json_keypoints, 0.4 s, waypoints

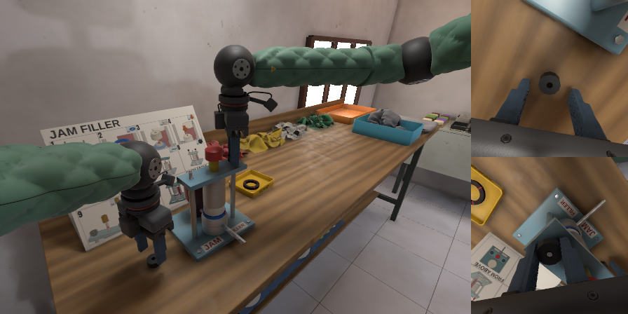R 727 -42 199, 0 0 -100, -85 53 0, 28. L 726 191 44, 0 0 -100, -97 -26 0, 50. Base. Camera 330 309 443, 68 -61 -42, -66 -75 2
{"right": {"points": [727.6, -42.0, 319.4, 747.5, -54.8, 199.4, 706.8, -29.4, 199.5]}, "left": {"points": [725.8, 191.0, 163.9, 692.2, 181.5, 43.9, 759.6, 199.5, 43.9]}, "base": [0.0, 0.0, 0.000]}

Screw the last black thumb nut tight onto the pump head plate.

{"right": {"points": [728.8, -41.5, 319.9, 729.1, -51.5, 199.9, 727.5, -31.6, 199.9]}, "left": {"points": [725.7, 190.7, 163.9, 692.2, 181.4, 43.9, 759.6, 199.4, 43.9]}}
